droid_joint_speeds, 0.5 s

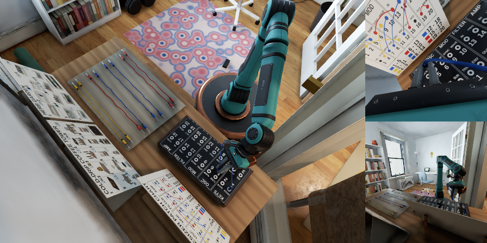R joints -25 -5 113 -37 47 -94, 680 178 180, 61 -20 -77, -58 -78 -26, 12. Base. Camera 1005 149 1113, -39 -23 -89, -60 79 6

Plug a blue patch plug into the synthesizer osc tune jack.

[0.00, 0.07, 0.06, 0.06, -0.03, -0.50, 1.00, 0.000, 0.000, 0.000]
